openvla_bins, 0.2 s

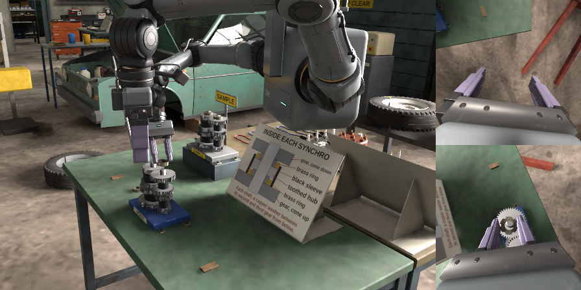R -182 45 1382, 18 97 -17, -93 11 -35, 37. L -153 3 824, -1 94 34, 22 33 -92, 94. Base. Camera 732, 1 -94 -34

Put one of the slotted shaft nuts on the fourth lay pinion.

128 131 125 127 123 127 3 128 128 128 128 128 128 255 128 128 128
